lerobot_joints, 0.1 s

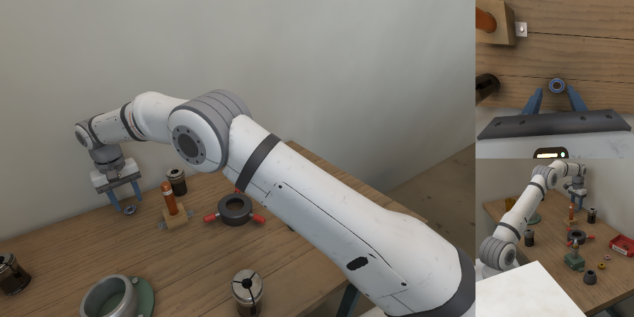R joints -35 57 51 0 73 21, 644 418 36, -1 0 -100, -25 97 0, 50. Torso joints 378. Base. Camera 67 271 468, 79 -28 -54, -38 -92 -7
{"j1.pos": -35.5, "j2.pos": 56.8, "j3.pos": 50.7, "j4.pos": 0.2, "j5.pos": 72.9, "j6.pos": 21.0, "grip.pos": 45, "t1.pos": 377.6, "forward.pos": 0.0, "left.pos": 0.0, "turn_left.pos": 0.0}

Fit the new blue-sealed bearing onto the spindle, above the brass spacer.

{"j1.pos": -35.6, "j2.pos": 56.8, "j3.pos": 51.2, "j4.pos": 0.3, "j5.pos": 72.5, "j6.pos": 21.1, "grip.pos": 45, "t1.pos": 377.5, "forward.pos": 0.0, "left.pos": 0.0, "turn_left.pos": 0.0}
